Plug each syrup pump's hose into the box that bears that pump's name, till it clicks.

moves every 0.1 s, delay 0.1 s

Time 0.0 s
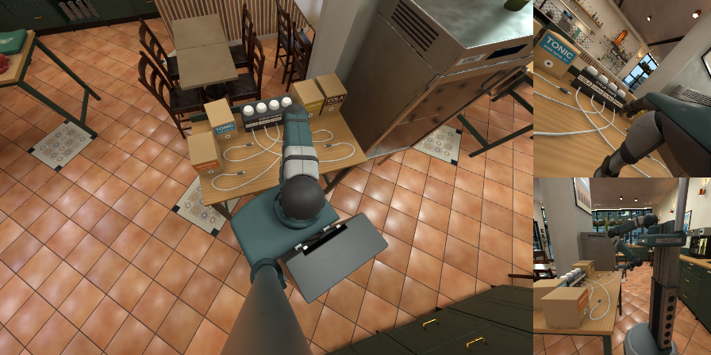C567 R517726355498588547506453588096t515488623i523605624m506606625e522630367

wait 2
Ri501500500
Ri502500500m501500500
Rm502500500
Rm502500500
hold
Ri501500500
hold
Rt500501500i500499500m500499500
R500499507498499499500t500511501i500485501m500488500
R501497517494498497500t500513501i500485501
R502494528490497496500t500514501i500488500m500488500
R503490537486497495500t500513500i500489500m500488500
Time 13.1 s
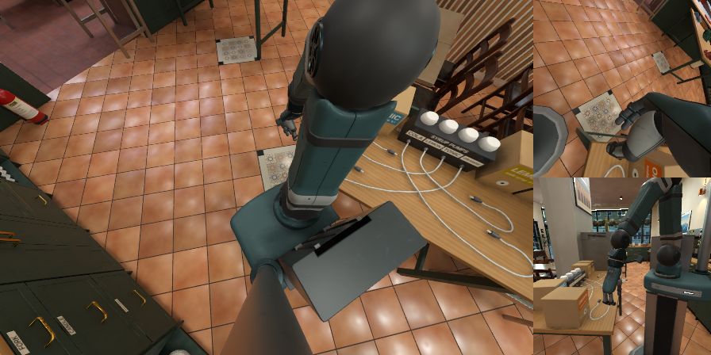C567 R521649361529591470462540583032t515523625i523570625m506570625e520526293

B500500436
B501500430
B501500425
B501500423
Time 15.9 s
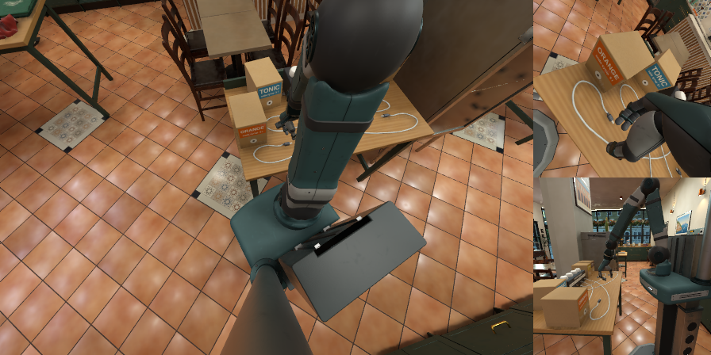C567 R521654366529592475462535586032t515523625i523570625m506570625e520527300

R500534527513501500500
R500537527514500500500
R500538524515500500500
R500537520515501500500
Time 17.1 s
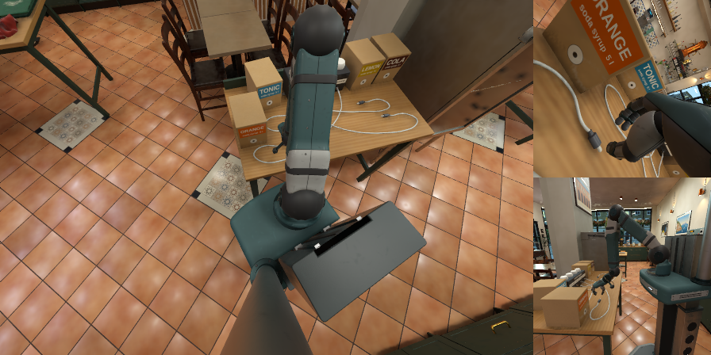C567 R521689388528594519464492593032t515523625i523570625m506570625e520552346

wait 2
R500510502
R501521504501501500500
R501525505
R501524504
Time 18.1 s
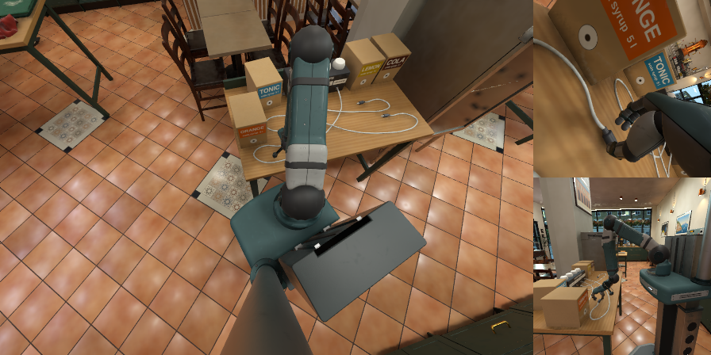C567 R522702390528594519465491593032t515523625i523570625m506570625e521566356

R500510500
R500509501
R500505500
hold
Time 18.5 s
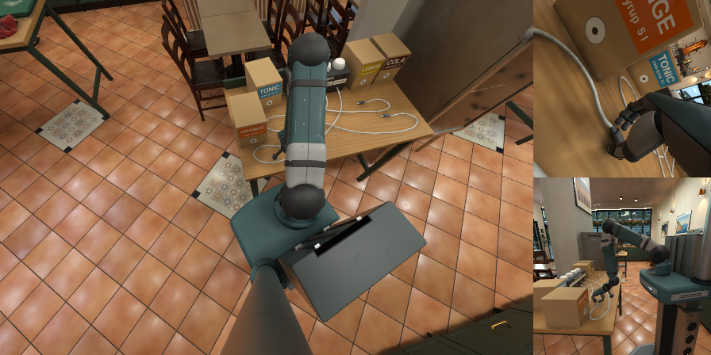C567 R522706390528594519465491593032t514523624i523570625m506570625e521570358

hold
Rt501499500
hold
R498502500t501498500
R498500499t501503500i500496500m500496500
R498499498
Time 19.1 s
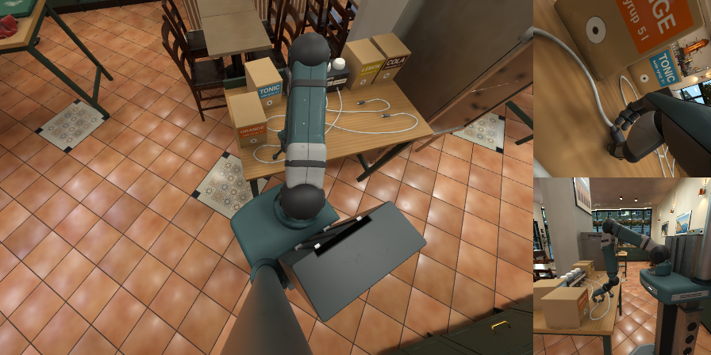C567 R522706390528594519465492593031t514524624i523570625m506570625e521569358

Ri500495500m500496500
Rt500503500i500496500m500496500
R499500500500500500500i500495500m500496500
Rt500503500i500495500m500496500
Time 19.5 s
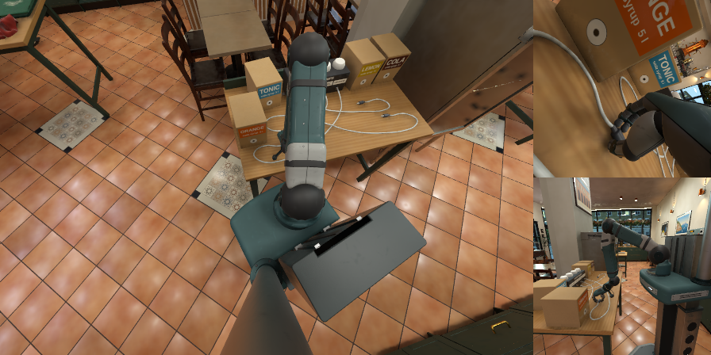C567 R521706389528594519465491593023t515527624i523565625m506565625e521569358

R500500500t500503500i500495500m500496500
Rt500503500i500495500m500496500
Rt500498500i500495500m500498500
Rt500505499i500498499m500498499
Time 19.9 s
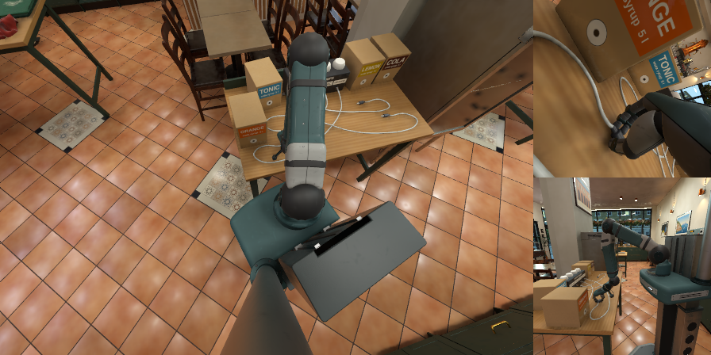C567 R521706389527594519464491593015t515530624i524560626m506561625e521569358

Rt501513497i499496498m500496498
Rt502519494i499494497m500493497
hold
Rt501517495i498491497m500491497
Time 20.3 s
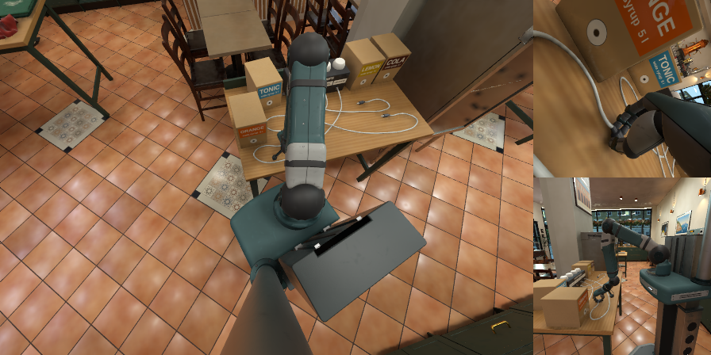C567 R521706389527594519464491593013t515532624i524558625m506560625e521569358

hold
Rm499491496
hold
R500499500
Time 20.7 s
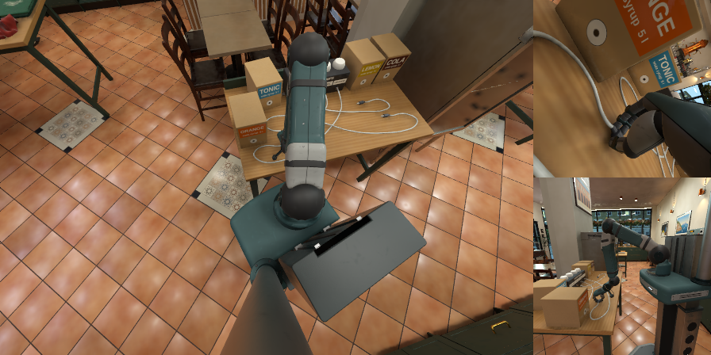C567 R521706389528594519464491593012t515532624i523558625m507560625e521569358

R500490500
R499480500500499499500
R494476497497494496500
R489479494495490493500
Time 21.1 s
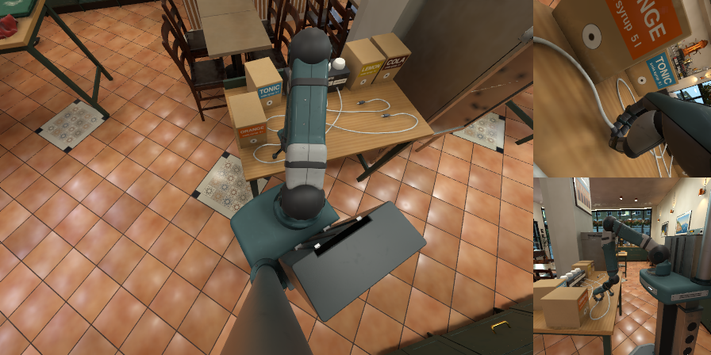C567 R521703389528594519464491593012t515532624i523558625m506559625e520565355

R484487492493485491500
R481495490491481489500
R479500489491479488500
R478501488491478488500
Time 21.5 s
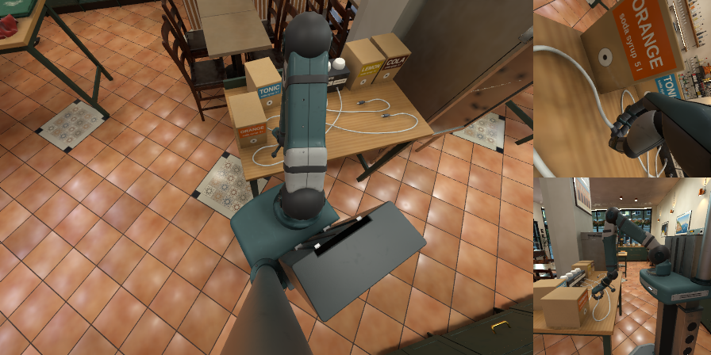C567 R515695385537591517444506583012t515532624i523558625m506559625e516556349

R478501488491478489500
R479500488491478489500
R479501488492477489500
R479501488492477490500
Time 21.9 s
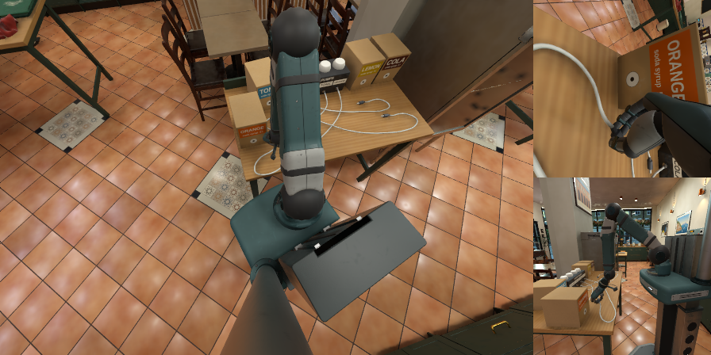C567 R507696380546586520423528558012t515532624i523558625m506559625e509553346

R479501488492477490500
R480500488493476491500
R480500488493476491500
R480501487493476491500
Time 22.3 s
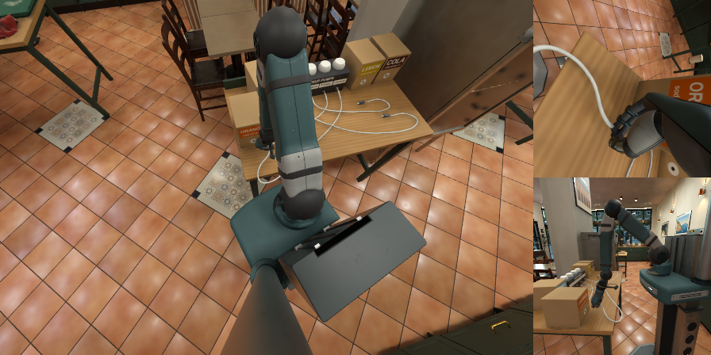C567 R499696375551581529414545524012t515532624i523558625m506559625e502552343

R480501488493476492500
R481501488493477492500
R482500488493478493500
R484500489494479493500
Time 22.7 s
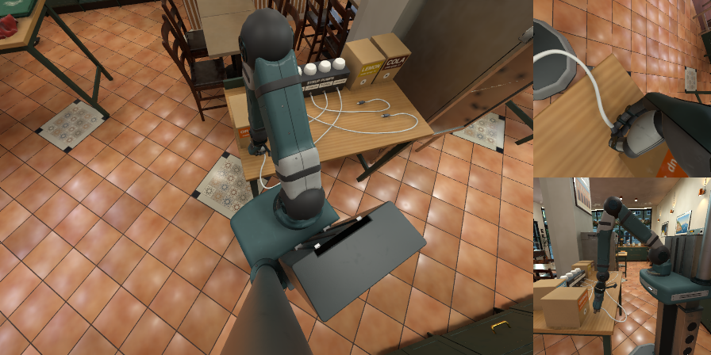C567 R491696370549578539418557488012t515532624i523558625m506559625e495551340

R486500493495481495500
R487500498496485496500
R490500504497492497500
R495500508498497499500
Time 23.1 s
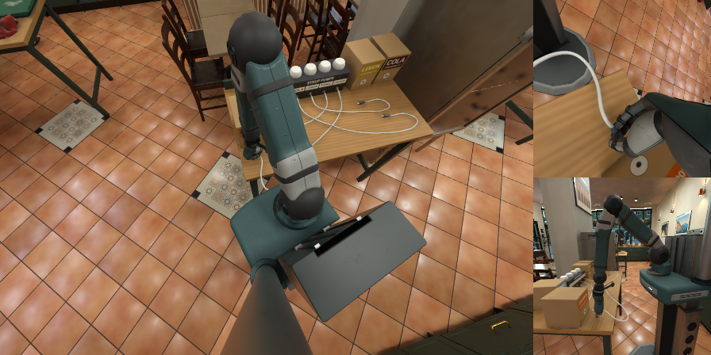C567 R485696367543578546431561462012t515532624i523558625m506559625e491552338

R498500506
R499500502
hold
hold
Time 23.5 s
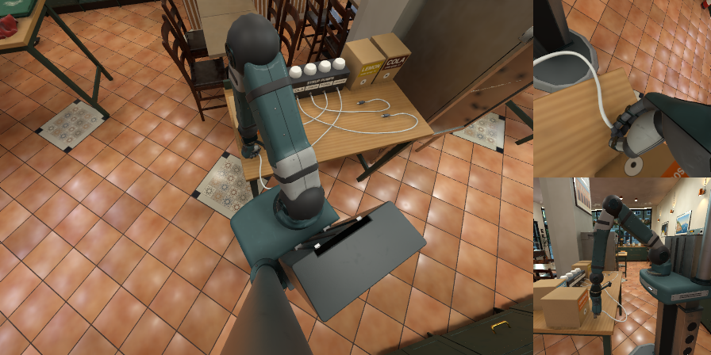C567 R483696369543578546432561459012t515532624i523558625m506559625e490552338

hold
R497500507501501501500
R493500514502503501500
R493500515
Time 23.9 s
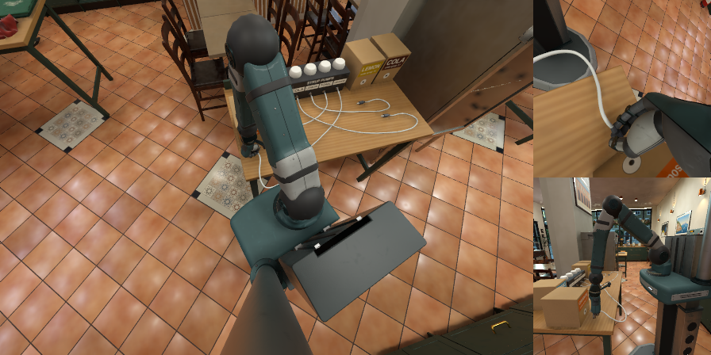C567 R482696372543578546431561461012t515532624i523558625m506559625e490553339

R495500513
R497500510
R498500508
R498500506
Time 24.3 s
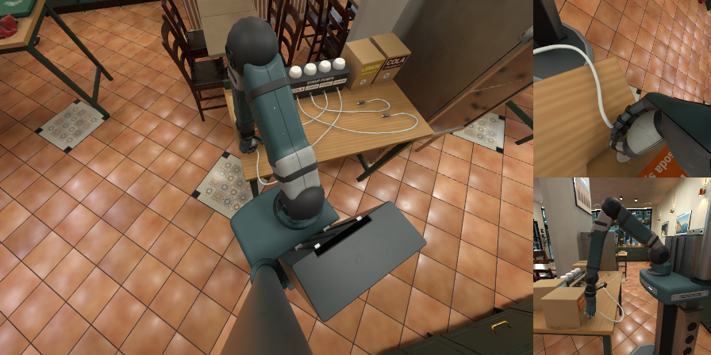C567 R480696377543578546431561462012t515532624i523558625m506559625e490554340

R498500506
hold
hold
Rt500521492i499490496m500491496
R500499504501497500500t501530487i498485494m499486494
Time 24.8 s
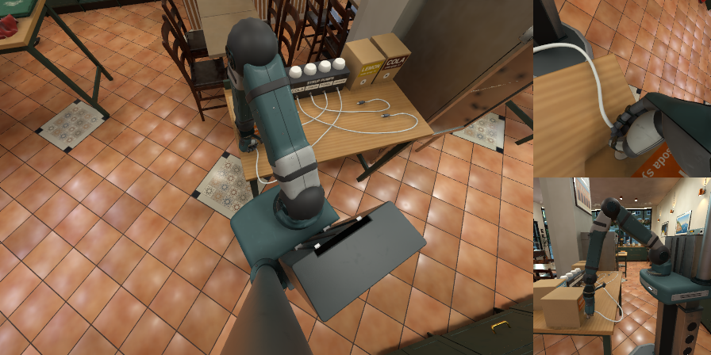C567 R479696378543578546431561462012t516532624i523558625m506559625e489555341

R500498506502494500500t502531486m499486493
R500498507502493500500t501531486i496483494m499485493
R500499508501494499500i496483493
R501499508
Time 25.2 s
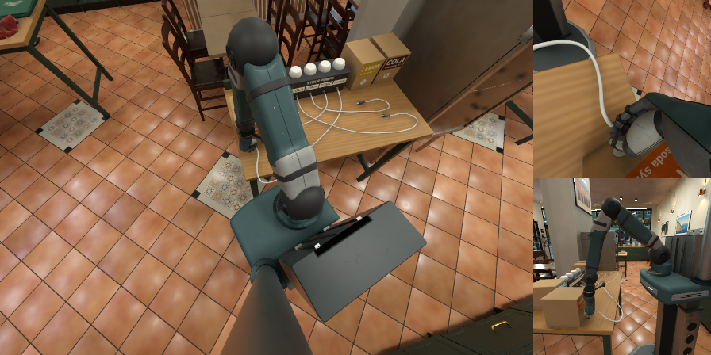C567 R479696380540577550434562458011t516533624i525559626m506559625e490555341

R500497509501498500500
R500497511
R500497512t501529487i495482492m499483492
R499497514t502528487
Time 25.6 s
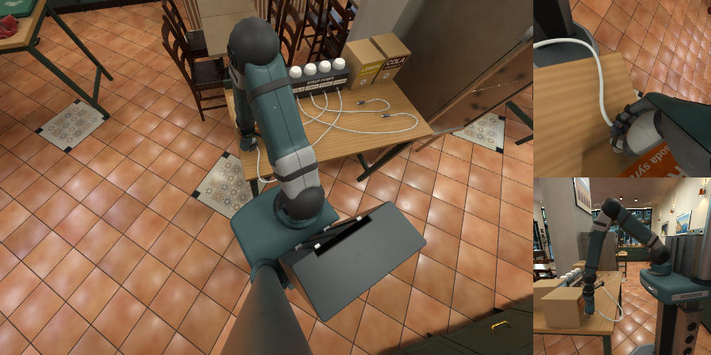C567 R480695381539577551436563456010t517535623i526560626m507561626e490555341

R499497516
R499497517
R499497518
R499498520
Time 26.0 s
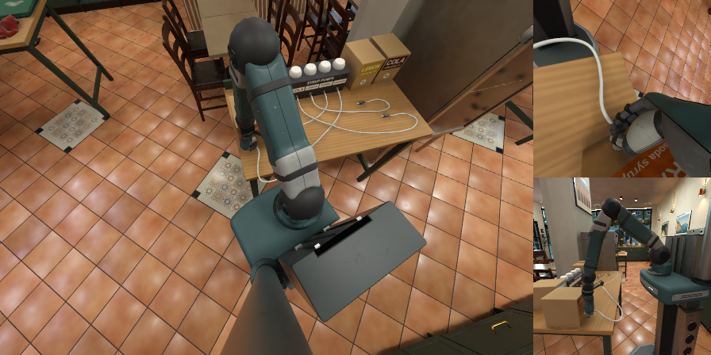C567 R480695382540577550436563455010t519538623i528563626m509564626e491555342

R499498520
R498498518
hold
hold
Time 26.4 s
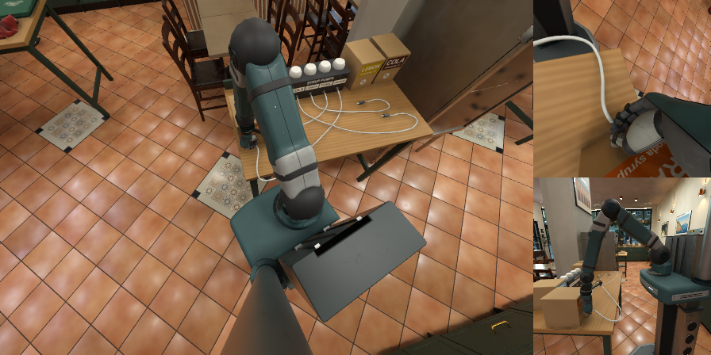C567 R480695384540577550436563455010t520539622i528564627m509564627e491555342

hold
hold
hold
hold
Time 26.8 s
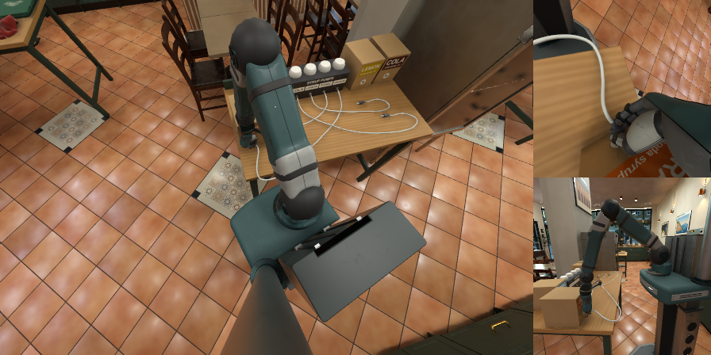C567 R480695385540576551436563455010t519539622i527564627m509564627e491556342

hold
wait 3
R500499500500500500500
R501501494t500519492i495483495m497484494
R501501494t500507498i499495499m499495499
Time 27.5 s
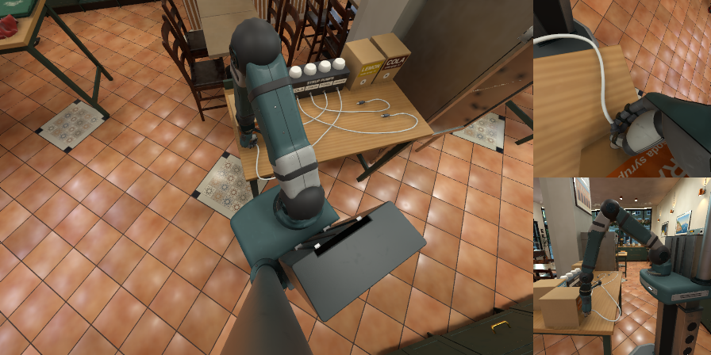C567 R480695385539576551436563455010t519538622i527563626m509563627e491556342

R501500495499500500500t501501499i501503500m501503500
Rt502500499i501506500m501505500
Rt502498499i501507499m501507499
Rt500489501i499509499m499509499
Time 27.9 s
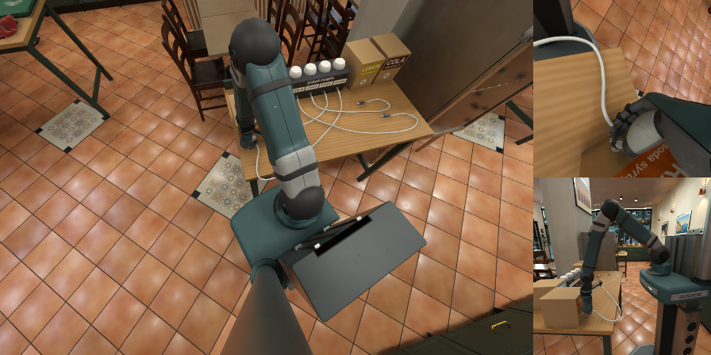C567 R480695384540577551436563455015t518535623i527565626m509565627e491555342

Rt498487501i498505499m498505499
Rt497492502i497502500m498501500
R499498499500499500500t498497501i498499500m499499500
R497492494500498500500m499499500
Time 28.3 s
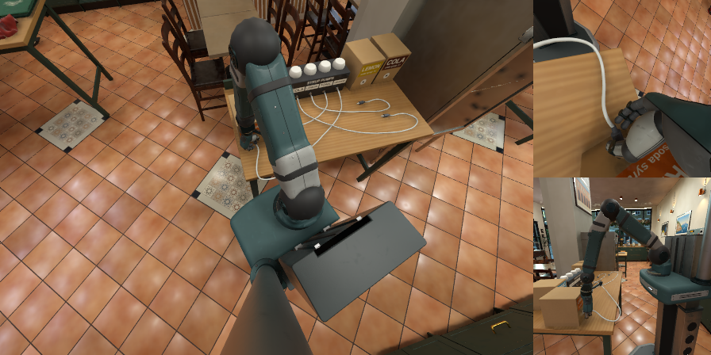C567 R480695383540577551436563455033t517524624i525572625m507572626e491555342

R494486487500497500500t499500500
R495483479500496500500i500499500
R500483474500497500500
R507487474501501501500
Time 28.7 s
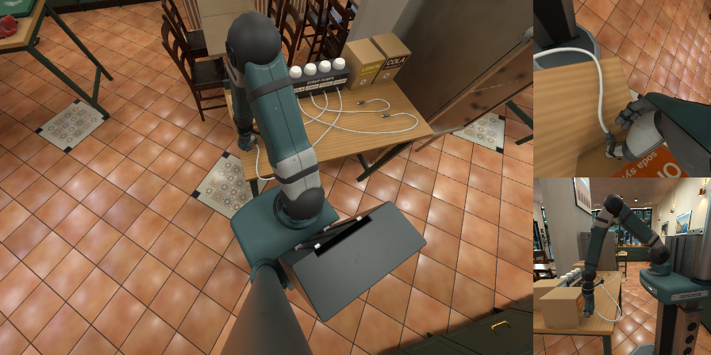C567 R478690378537577552438563452033t516523625i524571625m506571626e491550336

R513491478502506502500
R518496489503513504500
R521499501505520506500
R523501508506524507500
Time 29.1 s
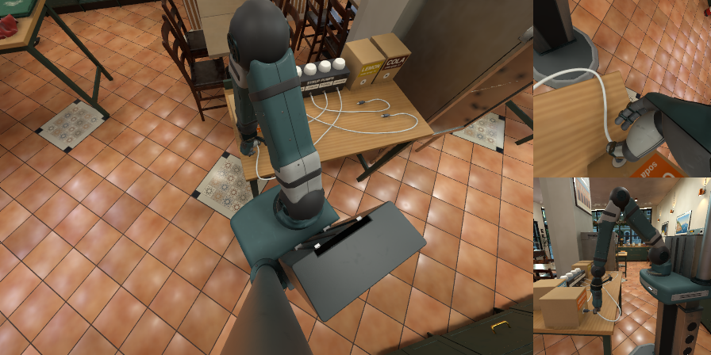C567 R483686369539576551432562460033t515523625i524570626m506571626e494544331

R523501510506525507500
R524501510506525508500
R524501511507524508500
R525501511507524508500
